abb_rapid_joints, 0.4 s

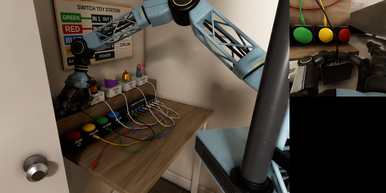R joints -29 49 41 79 -18 58 -68, 489 674 166, -18 19 -97, -67 69 26, 3, tips 0 -15 159, 30 94 176, 0 11 161, -30 102 174. Torso joints 438. Base. Camera -346 504 528, 92 -17 -35, -18 -98 0
MoveAbsJ [-28.7,48.9,40.5,78.8,-17.6,57.7,-67.9], vmax, fine, tool0;
g_MoveTo 3.0;
Set_thumb [0.0,-15.2,158.8];
Set_index [30.3,94.5,175.9];
Set_middle [0.0,11.1,160.8];
Set_ring [-30.3,102.2,173.9];
Set_torso [437.6];
Set_base [0.0,0.0,0.0];

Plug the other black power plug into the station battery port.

MoveAbsJ [-28.6,48.8,40.6,79.0,-17.6,57.4,-67.9], vmax, fine, tool0;
g_MoveTo 4.7;
Set_thumb [0.0,-16.2,158.9];
Set_index [30.3,94.6,175.8];
Set_middle [0.0,12.0,160.9];
Set_ring [-30.3,102.6,174.1];
